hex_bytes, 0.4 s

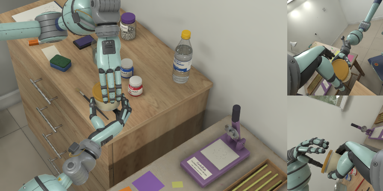R -76 856 816, -16 -30 94, 99 1 17, 67, tips 14 9 125, 21 90 125, 3 90 125, -12 47 117. L -77 806 827, 2 100 -3, -15 3 99, 96, tips 15 12 123, 21 -105 124, 4 -105 125, -13 -106 122. Camera 1061, 2 71 70, 100 -3 0

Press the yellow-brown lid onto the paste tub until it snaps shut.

8008008008008008007528008008008008008008008008008008008008067E88AB7F0803800000800800800800800800800800800800800800
